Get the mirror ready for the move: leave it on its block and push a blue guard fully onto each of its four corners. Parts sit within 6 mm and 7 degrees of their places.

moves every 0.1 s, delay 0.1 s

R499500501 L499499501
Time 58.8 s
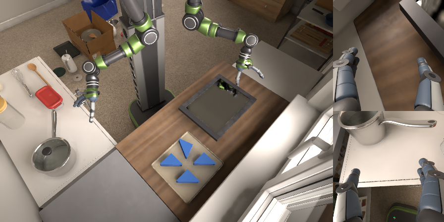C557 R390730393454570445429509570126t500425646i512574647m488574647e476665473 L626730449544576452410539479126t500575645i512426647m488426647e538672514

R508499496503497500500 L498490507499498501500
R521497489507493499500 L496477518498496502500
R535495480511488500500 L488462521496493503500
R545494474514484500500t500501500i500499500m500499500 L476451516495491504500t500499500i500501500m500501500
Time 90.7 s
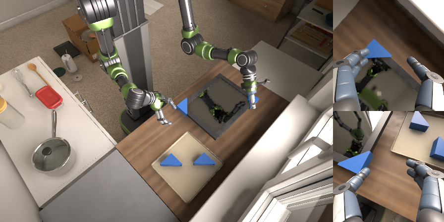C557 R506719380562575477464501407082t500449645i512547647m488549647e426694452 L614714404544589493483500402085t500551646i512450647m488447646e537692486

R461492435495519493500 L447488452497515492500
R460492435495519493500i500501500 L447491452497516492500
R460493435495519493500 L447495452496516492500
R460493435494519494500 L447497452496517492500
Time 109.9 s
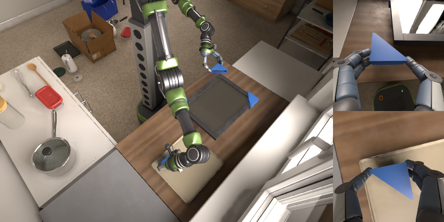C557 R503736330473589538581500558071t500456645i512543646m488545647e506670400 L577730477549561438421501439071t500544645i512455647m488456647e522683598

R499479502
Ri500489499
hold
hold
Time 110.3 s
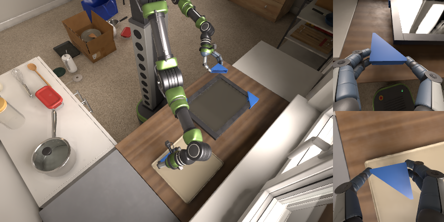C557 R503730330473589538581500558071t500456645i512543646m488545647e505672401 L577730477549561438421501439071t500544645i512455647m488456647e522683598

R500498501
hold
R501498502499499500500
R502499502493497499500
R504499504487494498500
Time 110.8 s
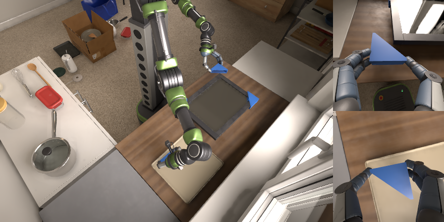C557 R503729330473589537581500558071t500456645i512543646m488545647e505672401 L577730477549561438421501439071t500544645i512455647m488456647e522683598

R507498505482491498500
R510497507479488499500
R512497507479486500500
R514498507479484501500
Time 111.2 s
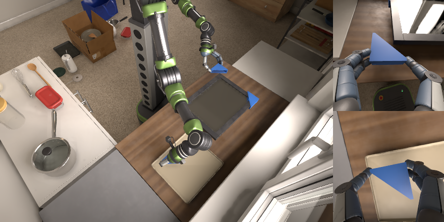C557 R506729331472594518575510565071t500456645i512543646m488545647e504680411 L577730477549561438421501439071t500544645i512455647m488456647e522683598

R515498507480482502500
R515499507481481503500
R516498507482480504500
R516498506483480505500
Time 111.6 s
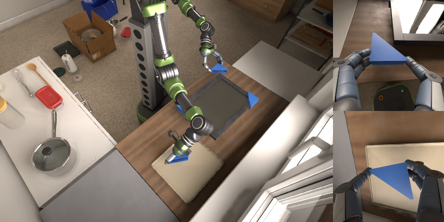C557 R510729332469595492562526574071t500456645i512543646m488545647e502688426 L577730477549561438421501439071t500544645i512455647m488456647e522683597

R516498506484479505500
R516499506485479506500
R516499506486478507500
R516499506486478507500
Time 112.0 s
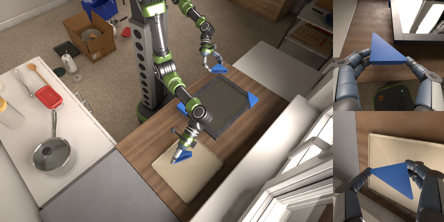C557 R514729333468591472546540579071t500456645i512543646m488545647e499693438 L577730478549561438421501439071t500544645i512455647m488456647e522683597

R516499506487477507500
R516499506487477507500
R515499506488477508500
R516498506489477508500
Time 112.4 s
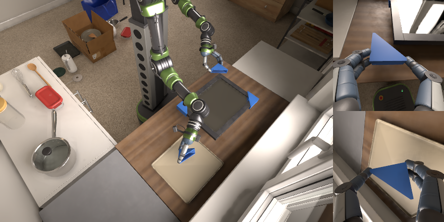C557 R520728334471582450520556581071t500456645i512543646m488545647e494696448 L577730478549561438421501439071t500544645i512455647m488456647e522683597

R516499506489477508500
R516499505490477508500
R516499505490476509500
R516499505491476509500
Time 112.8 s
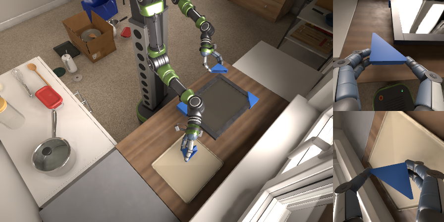C557 R525728335478573435495566575071t500456645i512543646m488545647e489697456 L577730478549561438421501439071t500544645i512455647m488456647e522683597

R516499505491476509500
R516498505492476509500
R516499505493476509500
R517498505493476510500
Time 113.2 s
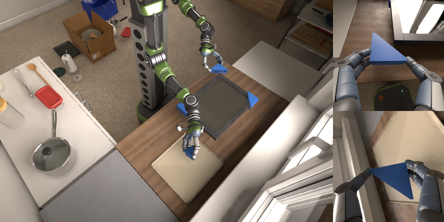C557 R531727336489565425470570565071t500456645i512543646m488545647e485697461 L577730478549561438421501439071t500544645i512455647m488456647e522683597

R517499505494476510500
R518498504494476510500
R517498504495476511500
R518498504495475511500
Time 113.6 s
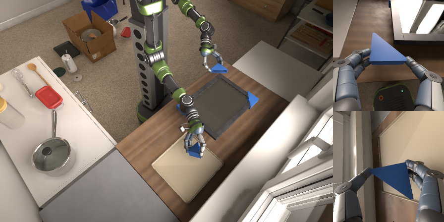C557 R536727337502559419448570549071t500456645i512543646m488545647e483697465 L577730478549561438421501439071t500544645i512455647m488456647e522683597

R517498504496476512500
R518498504497476512500
R517498504498476512500
R518498504499476512500
